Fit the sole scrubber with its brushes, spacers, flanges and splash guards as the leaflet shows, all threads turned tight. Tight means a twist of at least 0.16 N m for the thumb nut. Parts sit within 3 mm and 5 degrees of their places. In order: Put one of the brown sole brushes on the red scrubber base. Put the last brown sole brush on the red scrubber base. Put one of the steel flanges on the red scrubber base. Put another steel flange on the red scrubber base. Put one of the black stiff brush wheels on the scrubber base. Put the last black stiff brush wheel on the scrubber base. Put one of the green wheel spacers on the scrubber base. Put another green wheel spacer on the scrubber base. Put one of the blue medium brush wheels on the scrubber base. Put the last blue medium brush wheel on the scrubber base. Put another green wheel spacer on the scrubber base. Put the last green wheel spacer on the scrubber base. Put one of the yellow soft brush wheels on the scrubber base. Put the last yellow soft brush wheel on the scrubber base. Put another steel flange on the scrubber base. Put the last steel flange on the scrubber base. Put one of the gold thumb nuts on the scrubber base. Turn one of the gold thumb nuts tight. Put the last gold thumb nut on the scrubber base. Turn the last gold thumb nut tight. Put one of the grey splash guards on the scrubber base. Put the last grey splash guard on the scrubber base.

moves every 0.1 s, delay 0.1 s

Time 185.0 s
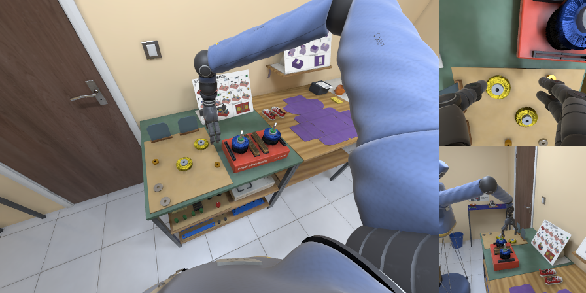C548 R487646404501600498532498405102t500437677i515561678m485561678e581514375 E488547

R466532512
R478526507
R489519504
R497510501
hold
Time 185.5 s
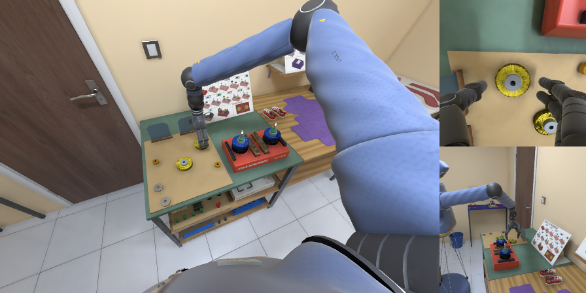C548 R473661410500600499532499405102t500437676i515561678m485561678e566524380 E488547

hold
hold
hold
R500501499
R500504499
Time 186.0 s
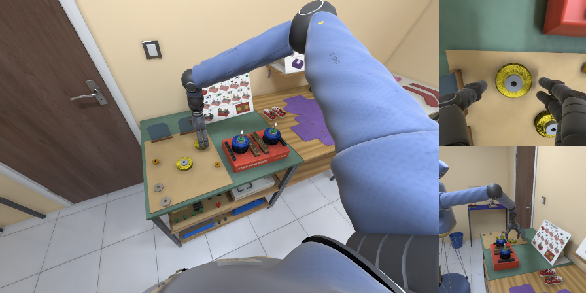C548 R473662410500600500532500405102t500437676i515561678m485561678e566525380 E488547

R500505499
R500504499
R500503499
R499503499
R499504499
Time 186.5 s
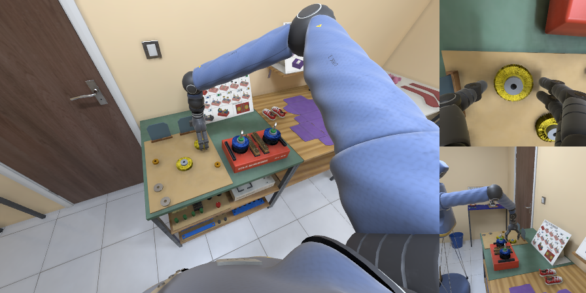C548 R473665410500600500532500405102t500437676i515561678m485561678e566527380 E488547

R499504499
R500503499
R499503499
R499503499
R499503499
